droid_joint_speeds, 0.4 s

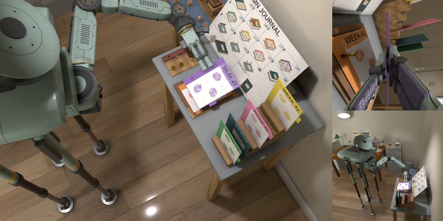R joints -84 97 114 96 -5 62 37, 694 104 877, 28 -94 -19, -20 -25 95, 2. Torso joints 618. Base. Camera 425 -567 2198, 5 37 -93, 98 -22 -3

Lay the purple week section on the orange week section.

[0.06, 0.02, 0.23, -0.06, -0.02, 0.05, -0.37, 1.00, 0.000, 0.000, 0.000, 0.000]
